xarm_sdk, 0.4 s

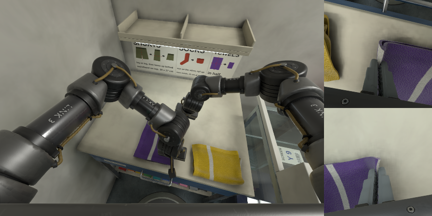R 564 -113 193, 28 11 -95, -26 -95 -18, 4. L 344 -53 192, 14 -11 -98, 26 96 -7, 4. Base. Head 0 52. Camera 126 -1 832, 62 0 -78, 0 -100 0
right.set_servo_cartesian([564.3, -112.5, 192.8, -169.3, -13.7, -17.7])
right.set_gripper_position(32)
left.set_servo_cartesian([344.3, -53.4, 191.9, -175.8, 9.2, 165.4])
left.set_gripper_position(30)
base.move(0.0, 0.0, 0.0)
head.move(0.0, 51.6)

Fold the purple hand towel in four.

right.set_servo_cartesian([559.4, -132.6, 177.9, -169.3, -13.7, -17.6])
right.set_gripper_position(0)
left.set_servo_cartesian([339.2, -72.6, 177.8, -174.5, 9.1, 165.5])
left.set_gripper_position(0)
base.move(-0.1, 0.0, 0.0)
